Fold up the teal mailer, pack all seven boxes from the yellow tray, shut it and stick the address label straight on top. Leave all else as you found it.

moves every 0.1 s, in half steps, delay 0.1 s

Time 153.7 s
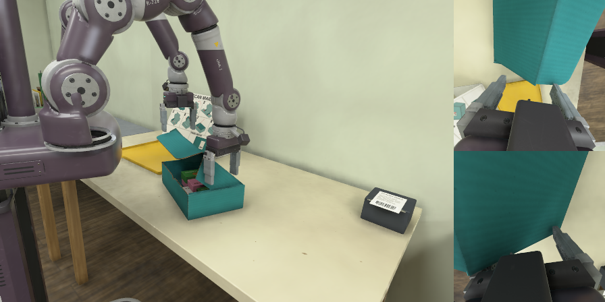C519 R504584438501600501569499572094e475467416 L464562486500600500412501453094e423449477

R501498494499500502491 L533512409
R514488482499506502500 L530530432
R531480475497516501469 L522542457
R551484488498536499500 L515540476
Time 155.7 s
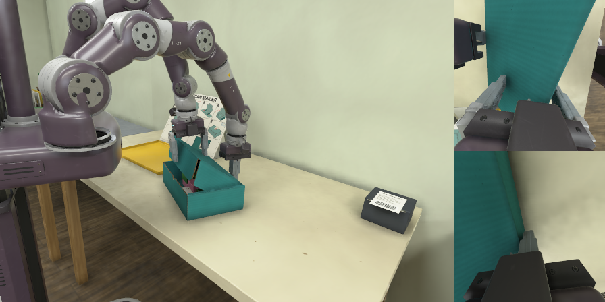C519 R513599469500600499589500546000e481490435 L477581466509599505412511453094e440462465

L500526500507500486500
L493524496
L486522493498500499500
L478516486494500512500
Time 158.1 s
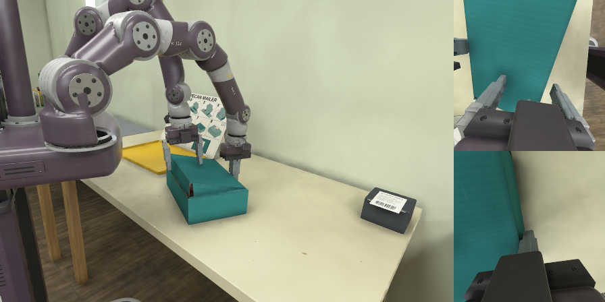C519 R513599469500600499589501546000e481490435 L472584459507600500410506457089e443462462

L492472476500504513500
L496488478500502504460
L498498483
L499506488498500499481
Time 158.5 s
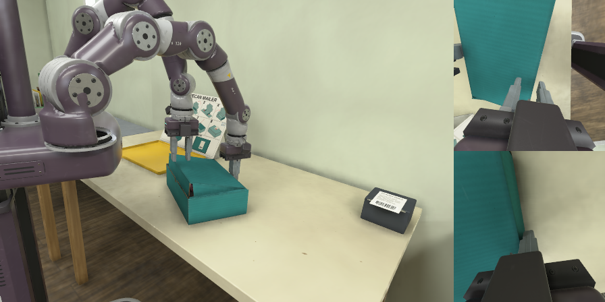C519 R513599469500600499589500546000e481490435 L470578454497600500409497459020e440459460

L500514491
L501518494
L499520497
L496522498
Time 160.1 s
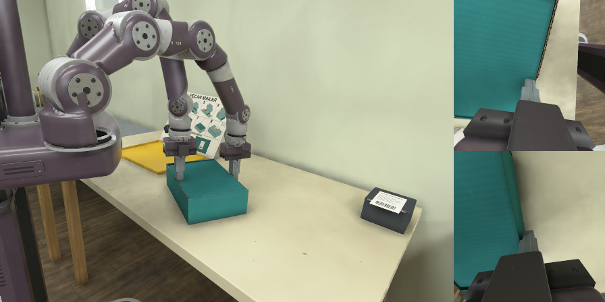C519 R513599469500600499589500546000e481490435 L469593452498600499409498459000e449469457

hold
R523464478 L498494499
R544426455 L498476504499500502514
R540408435 L503444524500500500506
R521410425500502500521 L503424551500500500522
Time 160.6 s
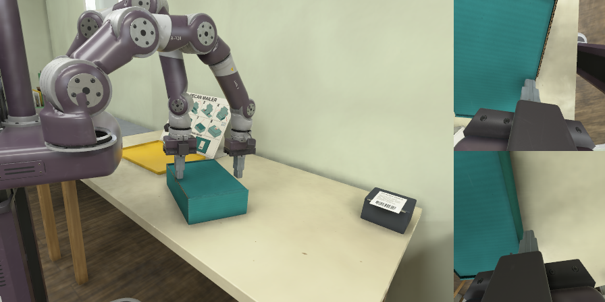C519 R518592464500600500589500546000e483484431 L470591452497600499409497459003e447468458

R492428415 L502434580
R468450405497504501527 L499456603502500501534
R451464398497506501500 L499468614
R442470394499506502524 L498472618502500501522
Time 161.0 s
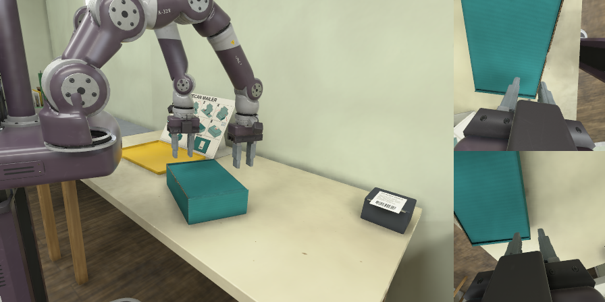C519 R518577447500600500589500545046e479469418 L470578468498600498409497459048e440458469

R436474393500506500500 L496472617
R440478399500506500500 L496474608
R461486437497504501500 L496484570
R485494477 L498494526
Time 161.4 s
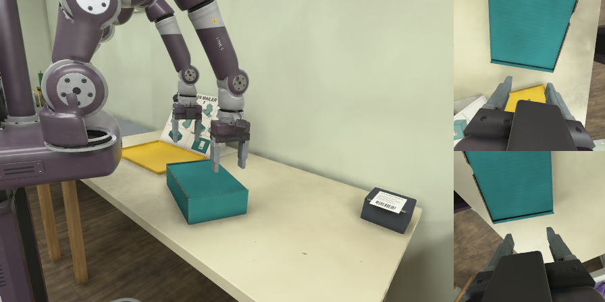C519 R506571425501600501591499541070e470457404 L470572492498600498409497460070e436456483

L502500505
hold
hold
hold
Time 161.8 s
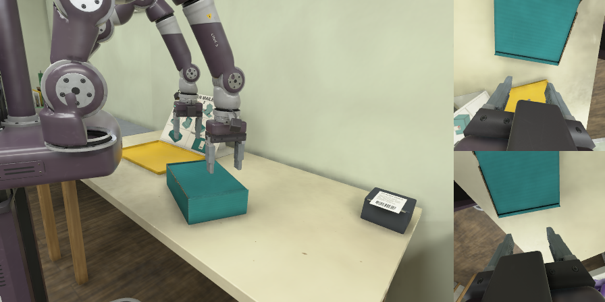C519 R505570422500600500591500541070e469456403 L470572495497600499409497460070e435456484

hold
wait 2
B500497505
B501487517
B503472533
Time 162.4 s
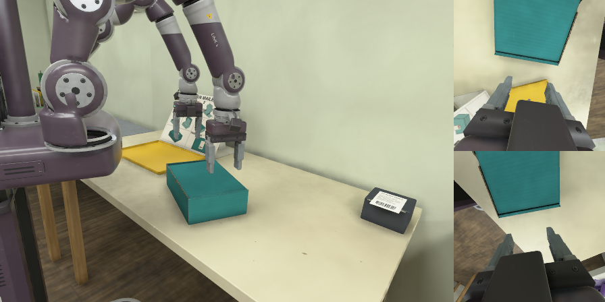C519 R505570422500600500591500541070e469456403 L470572496497600499409497459070e435456484

R503502495 B505459549
B506450560
B507446566
B507446566
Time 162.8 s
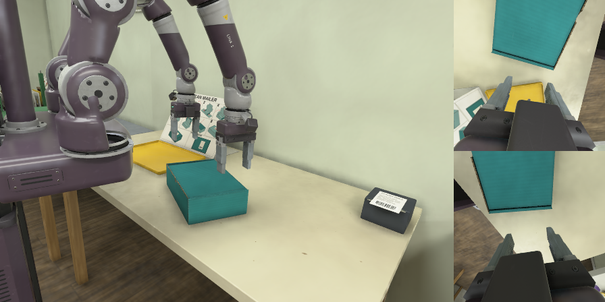C519 R513570423500600500585500553070e480456400 L468572491498600499415497447070e435456476

B506450560
B505459549
B503472534
L494500503 B502487517
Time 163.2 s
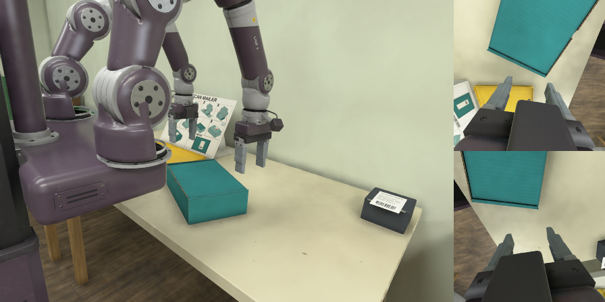C519 R524571426500600500574500567070e495456398 L468572486498600499426497433070e438456465

hold
hold
hold
hold
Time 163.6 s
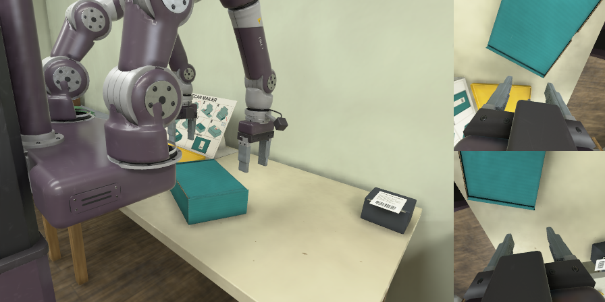C519 R524570428500600500572500569070e497456399 L467572486498600498428497431070e438456463

hold
hold
hold
hold
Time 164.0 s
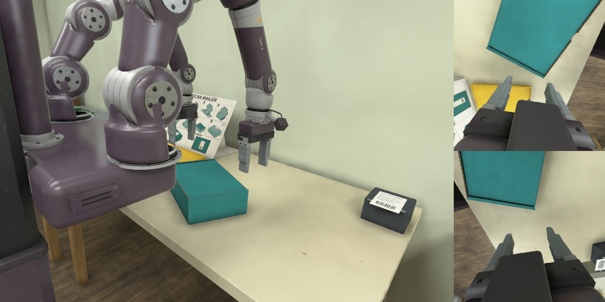C519 R525570428500600500572500569070e497456399 L467572486498600498428497431070e438456463

hold
R530500494509508492493
R561502490516514482486
R581502485521518475500
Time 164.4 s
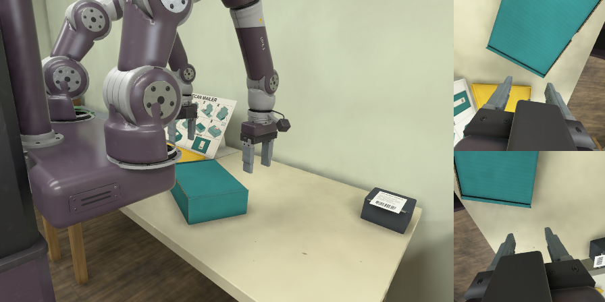C519 R529571427504600504575494566056e498456398 L467572486498600498428497431070e438456463

R590502485524520470493
R597502484527520464500
R604500483526518460493e510526469 Le501500501
R593498482521516464500e485550460 Le503500503
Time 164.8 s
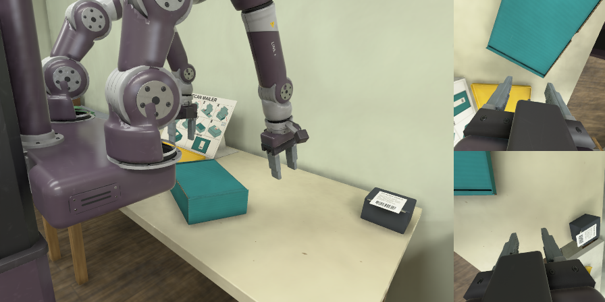C519 R549572425527594519579466552042e503458393 L467572486498600498428497431070e438456463

R580496483515512469500e468564456 Le503500503
R571496483512510472500e463570460 Le503500503
R564498484512510475493e469568466 Le503500503
R553498486509508481500e475558476 Le503500503
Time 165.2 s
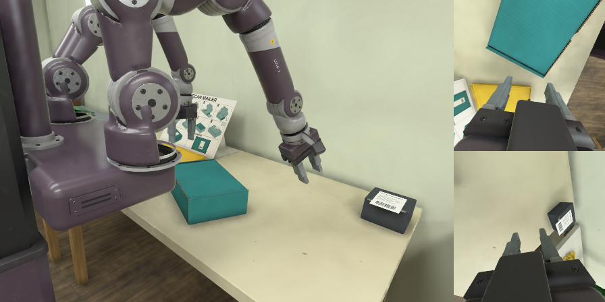C519 R565572423548583527573445540035e498470385 L467572486498600498428497431070e438456464

R540498490508506485500e486540485 Le503500503
R536496491506504486500
R536496489505504485500
R534498490505506485500e513514499
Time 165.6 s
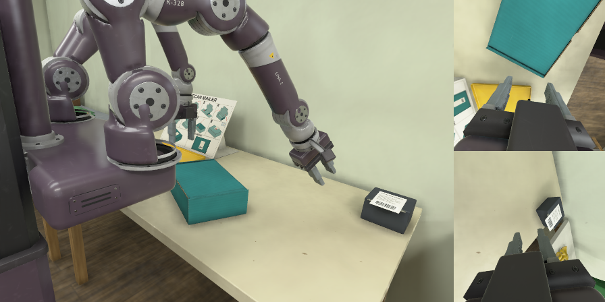C519 R574571421558576529568435534035e496478382 L467572486498600498428497431070e439455464

R533498491506506486500e518508502
R534498493505504487500e521508502
R534500493505504487500e521510502
R541504492508496485500e534514498
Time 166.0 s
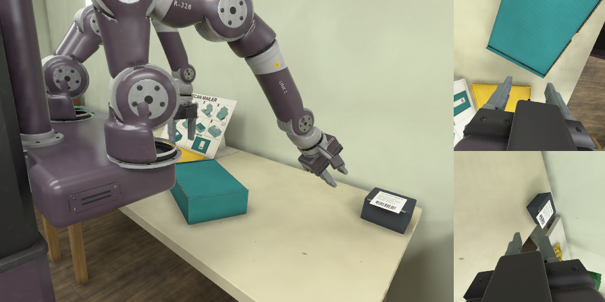C519 R582572420566569530563428529035e500481382 L467572486498600498428497431070e439455464

R550512492509484483500
R554522491510474485500
R561526490513468482500
R570528487516464479500
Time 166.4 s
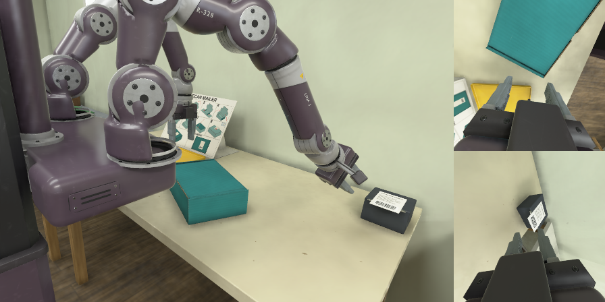C519 R593575418568559543551419531035e510486381 L467572486498600498428497431070e439455464

R574530486516462479500
R571530486516464479500
R544520489512478486500
R513506493505492493500
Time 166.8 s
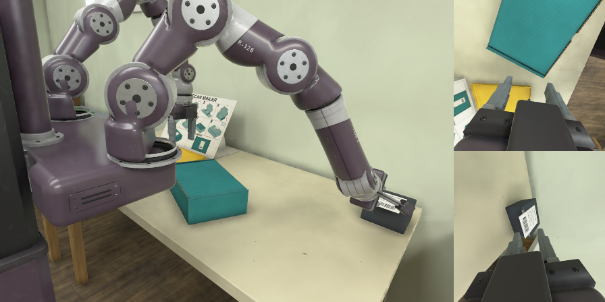C519 R609581416561544566530410531035e528501374 L467572486498600498428497431070e439455464

hold
hold
R512520508500500500504
R529540517500500500507
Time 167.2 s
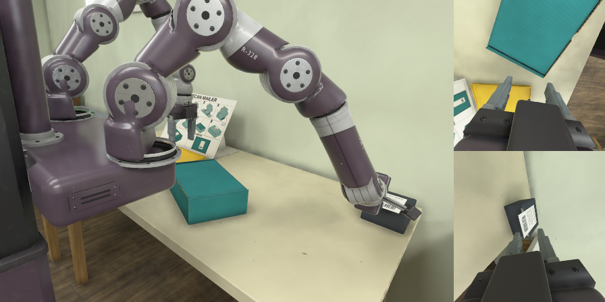C519 R610582416561542567528409531035e530504372 L467572486498600498428497431070e439455464

R535546520
R532540520500500500500
R530526524
R530512529499500499492
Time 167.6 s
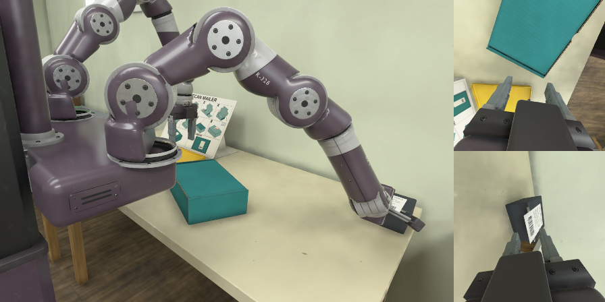C519 R617591420560542568529409531042e534515374 L467572486498600498428497431070e439455464

R524502529
R516498520500500500480
R510496510
R503494503
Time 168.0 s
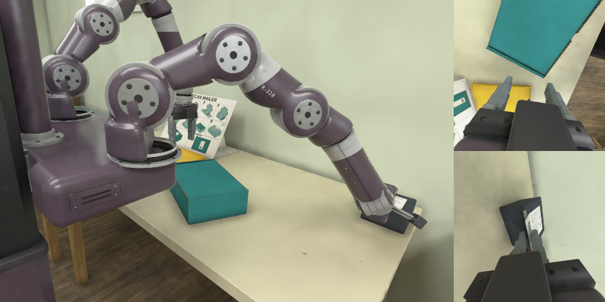C519 R622592426560542568528409531014e537520377 L467572486498600498428497431070e439455464

hold
hold
hold
R500498500499500499486
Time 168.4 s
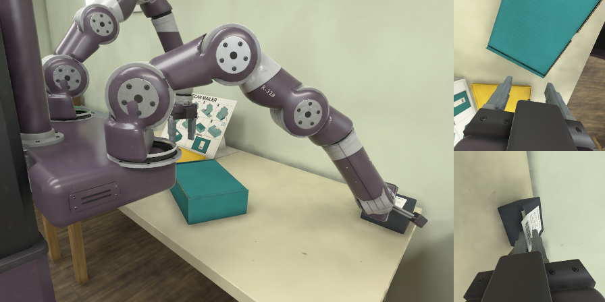C519 R622592426560542568528409531014e537520378 L467572486498600498428497431070e439455464

hold
hold
hold
hold
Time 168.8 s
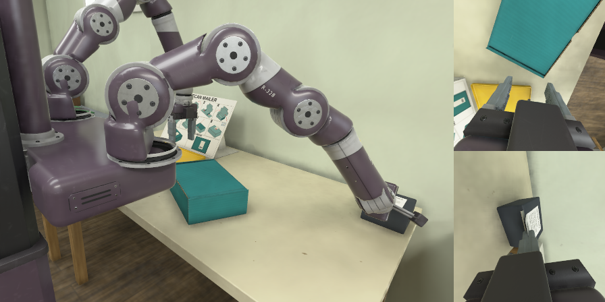C519 R622591426560542568528409531000e537520378 L467572486498600498428497431070e439455464

hold
R496498498
R496496498
R492482494
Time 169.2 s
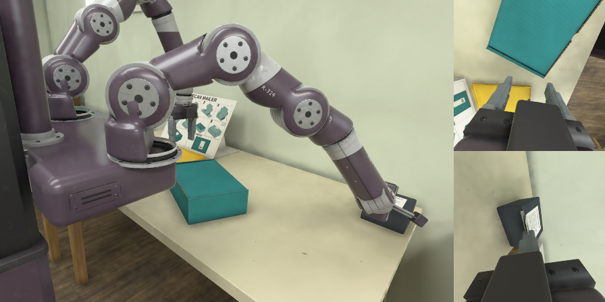C519 R622591426560542568528409531000e537520378 L467572486498600498428497431070e439455464

R489462491
R488438487500500500500
R484416482
R484404482
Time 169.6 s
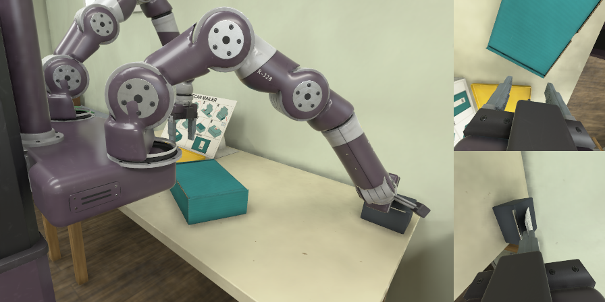C519 R620582424561542567528409532000e536512377 L467572486498600498428497431070e439455464

R486406488
R490430493
R497464497
hold
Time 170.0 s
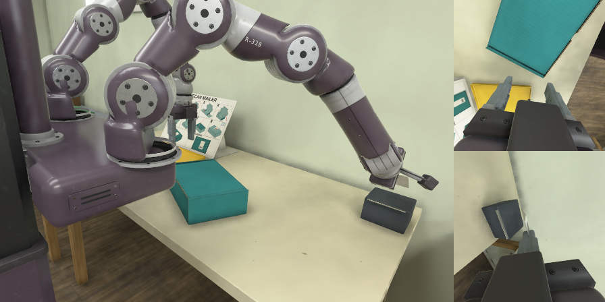C519 R618566421561542567528409532000e531496375 L467572486498600498428497431070e439455464

hold
hold
hold
hold
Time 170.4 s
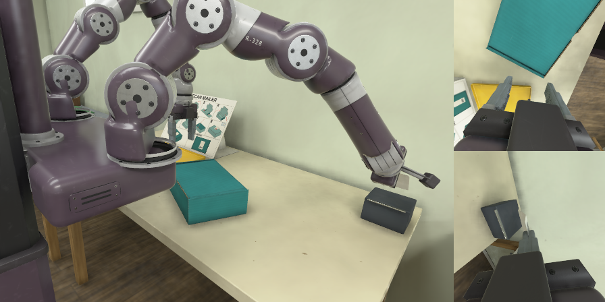C519 R618566421560542568528409532000e531496375 L467572486498600498428497431070e439455464

R497496500
hold
hold
hold
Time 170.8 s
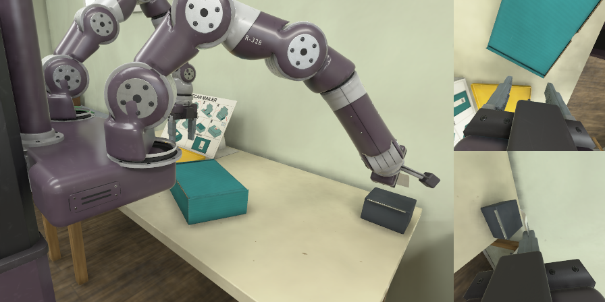C519 R618565421560542568528409532000e531495375 L467572486498600498428497431070e439455464

B497502497
B487508488
B474517475
B463525465
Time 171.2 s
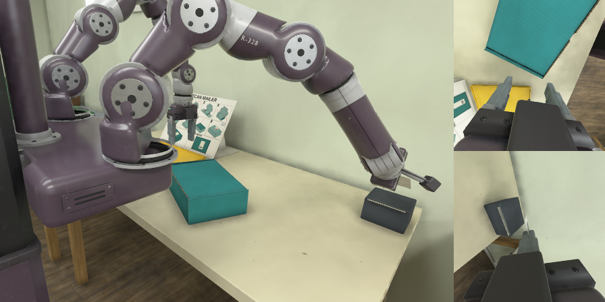C519 R616566416562543566529410531000e529495373 L466572484497600498426497433070e438455464

B457530459
B456530458
B461526463
B471519472
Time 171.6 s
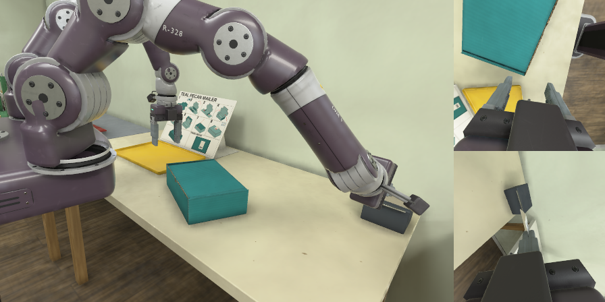C519 R594565388569542558532409527000e506495356 L454572473498600499419497442070e426455457

B485510484
hold
hold
hold
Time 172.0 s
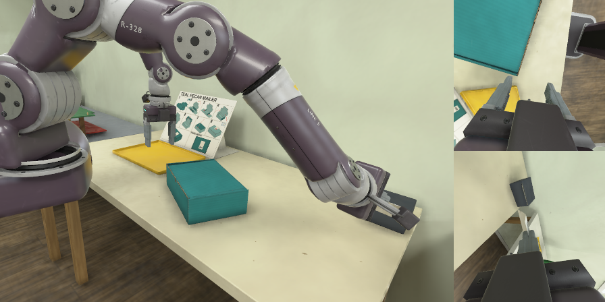C519 R588565380572542556533409526000e494495350 L451572470498600499416497445070e420455455

hold
hold
hold
hold
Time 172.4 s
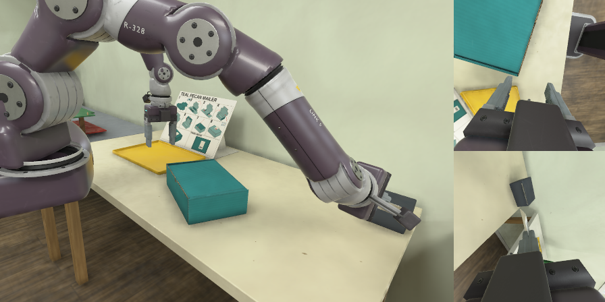C519 R588565380572542556533409526000e495495350 L451572470498600499416497445070e421455455

R459500532499502502500 L516498542500504500500
R421500563498506503500 L532496584501508498500
R404500578498506503500 L537496605501510498500
R403504580496506505500 L538496606501512498500
